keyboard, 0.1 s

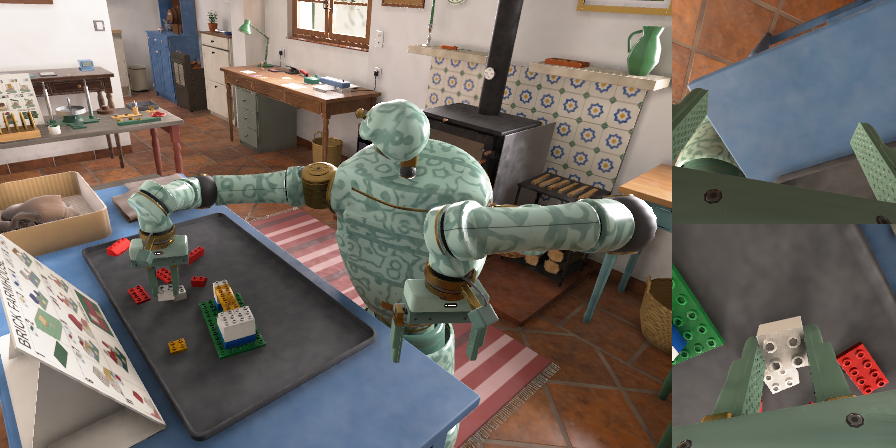R -351 591 801, -1 100 -1, -96 -1 -28, 30. L 171 481 516, -1 100 -1, -100 -1 -9, 110. Base. Camera 664, 2 46 89, 100 -4 0

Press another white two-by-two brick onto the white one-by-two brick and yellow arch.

R> d25 r11 w5 q2 x30
